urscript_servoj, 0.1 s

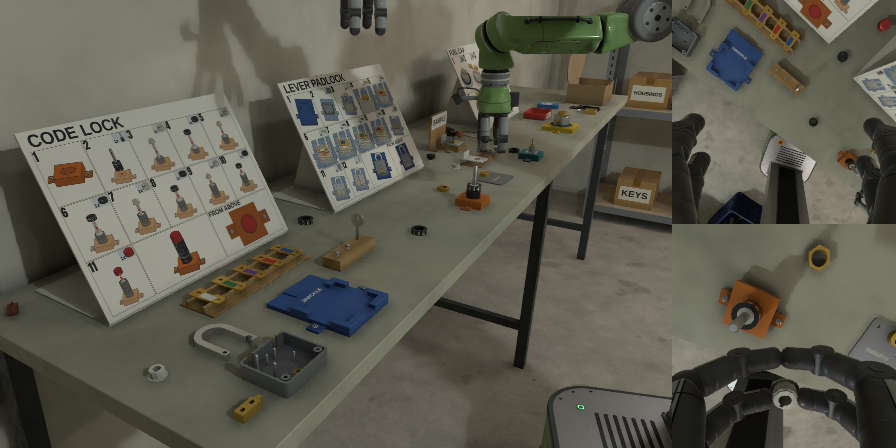R joints -15 -31 92 29 37 -112 136, 443 -102 111, -3 -1 -100, 10 -100 0, 0, tips 18 -8 130, 18 5 130, -18 17 131, -18 -17 130. L joints 8 57 45 12 119 149 -141, 670 280 404, 1 1 -100, 31 -95 0, 126, tips 18 74 147, 18 -74 147, -18 -74 147, -18 74 147. Torso joints 826. Base. Camera 494 1205 455, 21 -90 -38, -97 -23 0
servoj([-0.2561, -0.5478, 1.6108, 0.5084, 0.6412, -1.9577, 2.3695]) # right
rq_move(255) # right
set_thumb([0.018, -0.008, 0.130]) # right
set_index([0.018, 0.005, 0.130]) # right
set_middle([-0.018, 0.017, 0.131]) # right
set_ring([-0.018, -0.017, 0.130]) # right
servoj([0.1360, 0.9862, 0.7879, 0.2053, 2.0787, 2.5926, -2.4558]) # left
rq_move(0) # left
set_thumb([0.018, 0.074, 0.147]) # left
set_index([0.018, -0.074, 0.147]) # left
set_middle([-0.018, -0.074, 0.147]) # left
set_ring([-0.018, 0.074, 0.147]) # left
set_torso([0.826])
set_base([0.000, 0.000, 0.0000])

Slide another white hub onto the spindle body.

servoj([-0.3110, -0.3248, 1.4869, 0.4017, 0.6359, -1.9409, 2.3544]) # right
set_thumb([0.018, -0.007, 0.130]) # right
set_index([0.018, 0.003, 0.129]) # right
set_middle([-0.018, 0.014, 0.129]) # right
set_ring([-0.018, -0.014, 0.129]) # right
servoj([0.1362, 0.9872, 0.7871, 0.2047, 2.0790, 2.5930, -2.4562]) # left
set_base([0.000, 0.000, -0.0002])
